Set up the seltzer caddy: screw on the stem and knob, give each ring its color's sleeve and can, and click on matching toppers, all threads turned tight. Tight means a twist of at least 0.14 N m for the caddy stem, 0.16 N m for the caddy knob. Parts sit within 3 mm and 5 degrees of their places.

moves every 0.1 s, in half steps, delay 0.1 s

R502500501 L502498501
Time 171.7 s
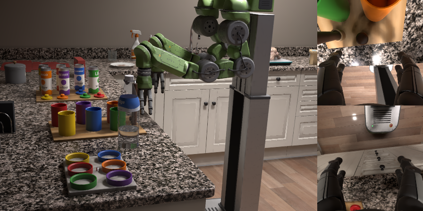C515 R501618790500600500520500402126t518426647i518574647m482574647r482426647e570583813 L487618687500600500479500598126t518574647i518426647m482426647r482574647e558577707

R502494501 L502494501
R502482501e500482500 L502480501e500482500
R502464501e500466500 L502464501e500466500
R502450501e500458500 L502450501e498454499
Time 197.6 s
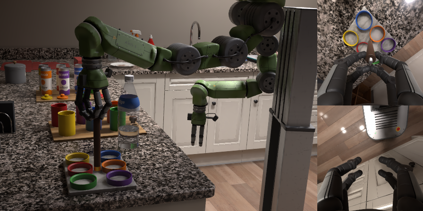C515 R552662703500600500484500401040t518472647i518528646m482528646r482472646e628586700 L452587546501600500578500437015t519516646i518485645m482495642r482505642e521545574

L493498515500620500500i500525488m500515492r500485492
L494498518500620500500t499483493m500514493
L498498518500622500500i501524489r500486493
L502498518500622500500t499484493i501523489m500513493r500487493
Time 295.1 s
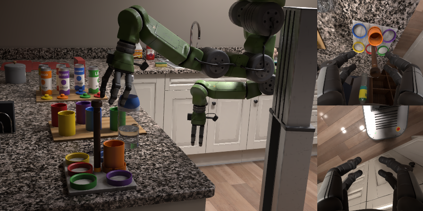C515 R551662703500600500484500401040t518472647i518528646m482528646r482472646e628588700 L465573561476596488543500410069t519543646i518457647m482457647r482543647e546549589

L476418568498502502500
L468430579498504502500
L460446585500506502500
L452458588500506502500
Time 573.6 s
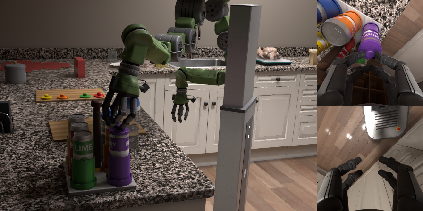C515 R536662794500600500449500414040t518472647i518528646m482528646r482472646e605588762 L470587530477595480566500425016t518515646i518484646m482495642r482505642e510541616

Li502528486
Li502528486
Lt500490496i501515494m500509496r500491496
L502490502t500501500i500501500m500501500r500499500
L502488502i500499500m500499500r500501500
L502488502t500501500i500499500m500499500r500501500
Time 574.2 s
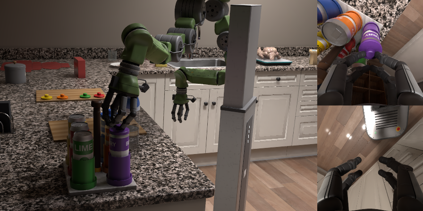C515 R536662794500600500449500414040t518472647i518528646m482528646r482472646e605588762 L470586530476595479566500425019t518517646i518483646m482493643r482507643e510541615

L501482504t500501500i500498500m500498500r500502500
L501462504500498500500t500503500i500497500m500497500r500503500
L493430505t500507500i500492500m500487502r500513502
L482400509502498498500i500494500m500486502r500514502
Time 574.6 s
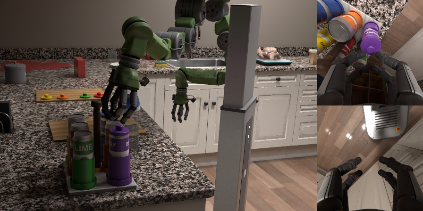C515 R536662794500600500449500414040t518472647i518528646m482528646r482472646e605588762 L470578531477595479567500426025t518521646i518479646m482488644r482512644e509537615

L463382513m500488502r500512502
L443382520r500507501
L425394530500504500500m500496501r500504501
L411408540500508498500
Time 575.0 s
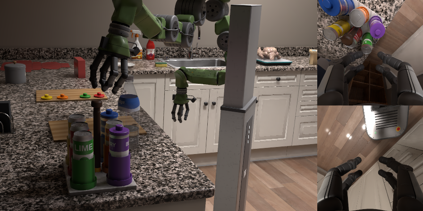C515 R536662794500600500449500414040t518472647i518528646m482528646r482472646e605588762 L461557533477595480567501426033t518524646i518476646m482477646r482523646e505524613

L401424550500512498500
L397438562502514498500e443448520
Re500498502 L397454572502514498500e444462526
L399464579500514500500
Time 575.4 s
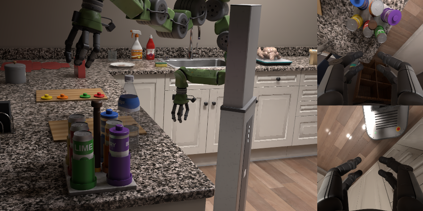C515 R536662794500600500449500414040t518472647i518528646m482528646r482472646e605588762 L440543544477596483561500421033t518524646i518475646m482476646r482524646e494509616

L404476588500514500500
L408480596502514498500
L417488604502514498500
L424496610502514498500
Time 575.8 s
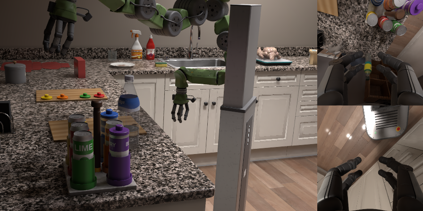C515 R536662794500600500449500414040t518472647i518528646m482528646r482472646e605588762 L417538565477596486551500414033t518524646i518475646m482476646r482524646e481505628

L433504616502514498500
L441506619500516498500
L448510622502516498500
L454514624502514498500
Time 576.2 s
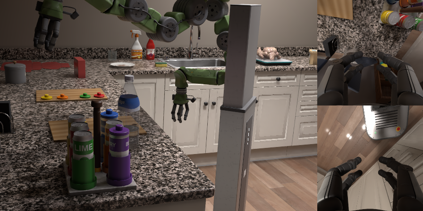C515 R536662794500600500449500414040t518472647i518528646m482528646r482472646e605588762 L405539587477597488543499410033t518524646i518475646m482476646r482524646e475508637

L461518627502514498500
Re500502500 L469520629502516498500e490538563
L478522628502516498500
L483524629500516498500
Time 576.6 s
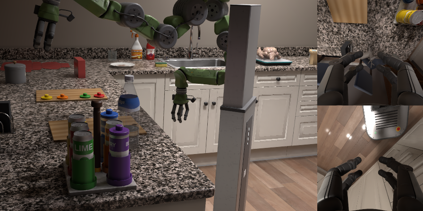C515 R536662794500600500449500414040t518472647i518528646m482528646r482472646e605588762 L396543614476597492533500406033t518524646i518475646m482476646r482524646e472515651

L487526630500516500500
L493528631502516500500
L500532630502516498500
L504532629502516498500
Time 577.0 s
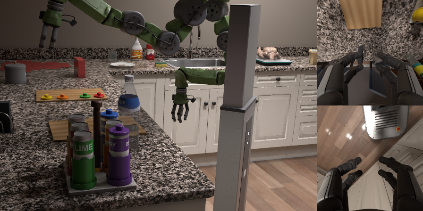C515 R536662794500600500449500414040t518472647i518528646m482528646r482472646e606588762 L393549641476597494522500403033t518524646i518475646m482476646r482524646e474523665

L508534630502518500500
L510534630502518500500
Re502500500 L514534629500518500500e516538556
L516534627500518500500
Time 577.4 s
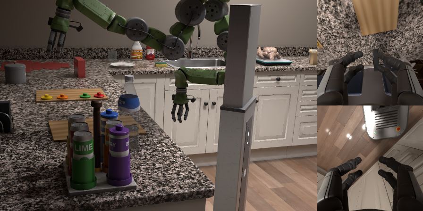C515 R536662794500600500449500414040t518472647i518528646m482528646r482472646e606588762 L395557669475597497510500400033t518524646i518475646m482476646r482524646e478530678

L516536627502518500500
L518536630502518500500
L518536628502518500500
L519538626502520500500
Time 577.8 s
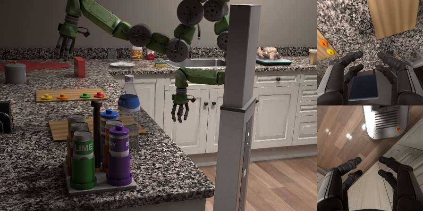C515 R536662794500600500449500414040t518472647i518528646m482528646r482472646e606588762 L398564696475597500497500400033t518524646i518475646m482476646r482524646e482537689

L519540626502520500500
L521542624502518502500
L521546624502520502500
L519548622502522502500
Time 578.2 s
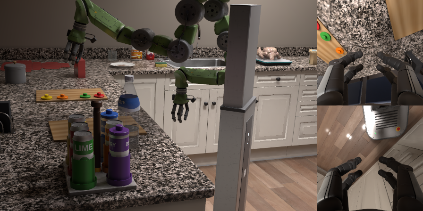C515 R536662794500600500449500414040t518472647i518528646m482528646r482472646e606588762 L402575726474596505481500402033t518524646i518475646m482476646r482524646e486544701

Re500500500 L520550620502524502500e504532545
L520554620502524502500
L523560616502524502500
L523562612502522502500
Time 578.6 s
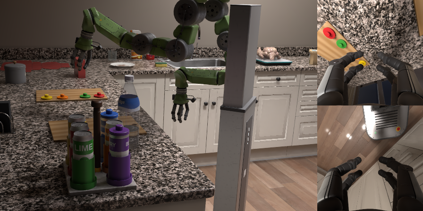C515 R536662794500600500449500414040t518472647i518528646m482528646r482472646e606588762 L405585748474596509467500406033t518524646i518475646m482476646r482524646e487549709

L523566612502522502500
L526568611502520502500
L528570607502520502500
L529572605504520503500
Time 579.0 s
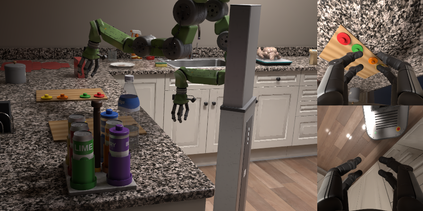C515 R536662794500600500449500414040t518472647i518528646m482528646r482472646e606588762 L411601775475596513451499413033t518524646i518475646m482476646r482524646e488553721

L530572601504520501500
L531574595502518500500
L528564579502514502500
L522550555502510502500
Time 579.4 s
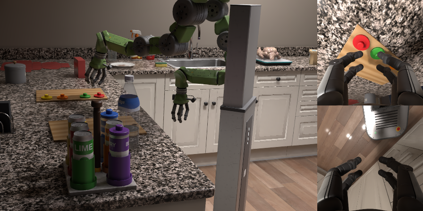C515 R536662794500600500449500414040t518472647i518528646m482528646r482472646e606588762 L416615794477596516441500419033t518524646i518475646m482476646r482524646e487554729

L512532531502506500500
L504512511
hold
L501498494502500500500
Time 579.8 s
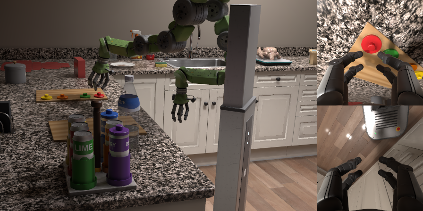C515 R536663794500600500449500414040t518472647i518528646m482528646r482472646e606588762 L419621800477596518438500421033t518524646i518475646m482476646r482524646e487553734

L501498496
hold
L501508496
L501524494
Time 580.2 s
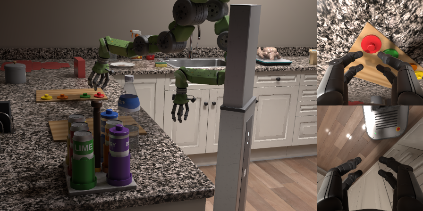C515 R536662794500600500449500414040t518472647i518528646m482528646r482472646e606588762 L419621800477596518438500421033t518524646i518475646m482476646r482524646e487554734

L502534492
L501530494
L501522496
hold
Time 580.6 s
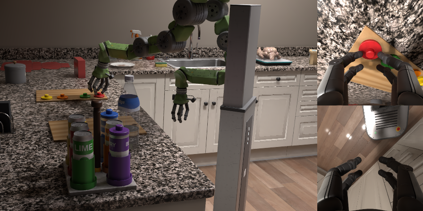C515 R536663794500600500449500414040t518472647i518528646m482528646r482472646e606588762 L419627799477596518438500421033t518524646i518475646m482476646r482524646e487555734

Li500499501
Lt501501500
hold
Lt500495501i500504501m500505501r500495501
Lt500489501i500509501m500510501r500490501
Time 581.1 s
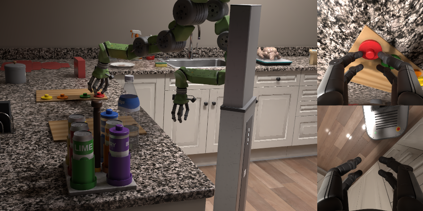C515 R536663794500600500449500414040t518472647i518528646m482528646r482472646e606588762 L418627799477596518438500421032t519524646i518476646m482476646r482524646e487555734

Lt500491500i500508500m500508500r500492500
L503506496t500491497i500514496m500513496r500487496
Lt500486493i500522490m500521490r500479490
Lt500481490i500529485m500526486r500474486
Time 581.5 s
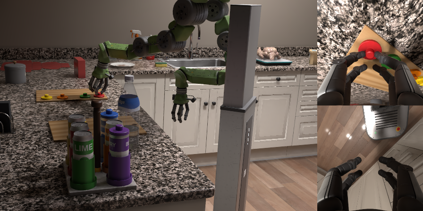C515 R536663794500600500449500414040t518472647i518528646m482528646r482472646e606588762 L418627799477596518438500421018t518516646i518483646m482489645r482511645e487555734

Lt500482491i500528487m500518490r500482490
Lt500481492i500529487m500517492r500483492
hold
Li500528487
hold
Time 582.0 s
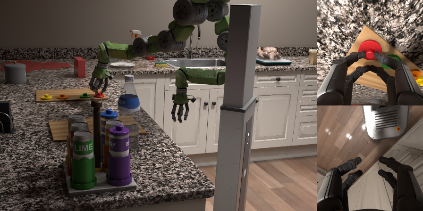C515 R536662794500600500449500414040t518472647i518528646m482528646r482472646e606588762 L418627799477596518438500421016t518515646i518484646m482495643r482505643e487555734

L501488496
L499458494
L492424480t500483493i500524490m500513493r500487493
L480402455500498500500t500486494i500521492m500510495r500490495
L468396431500494500500t500484493i500524490m500513493r500487493
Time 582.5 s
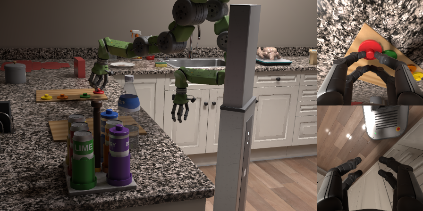C515 R536663794500600500449500414040t518472647i518528646m482528646r482472646e606588762 L417620798477596518438500421016t518515646i518484646m482495643r482505643e487554732

L462402411500490500500t500482492i500526488m500515492r500485492
L460414399498488498500t501481491i500527487m500516491r500484491
L457422392496486497500
L460430389496486497500
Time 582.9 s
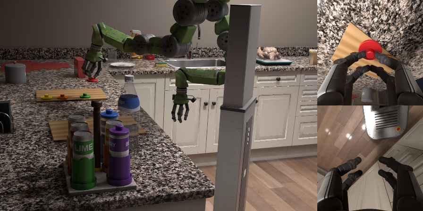C515 R536662794500600500449500414040t518472647i518528646m482528646r482472646e606588762 L410600781476596517443500418016t518515646i518484646m482495643r482505643e486551724

L465436383497484495500
L468440378497484495500e485482452
L473444375499482496500e485488452
L480448372499482496500e485486450
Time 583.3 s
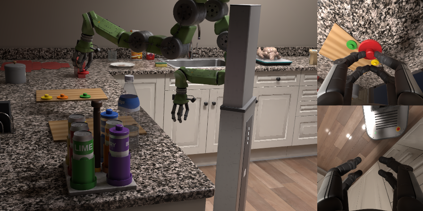C515 R536663794500600500449500414040t518472647i518528646m482528646r482472646e606588762 L402585754476596513453500411016t519515646i518484646m482495643r482505643e482547711

Re498498502 L482450370497482495500e491478449
L486454369497482495500
L491458368497482495500
L494458371496480497500
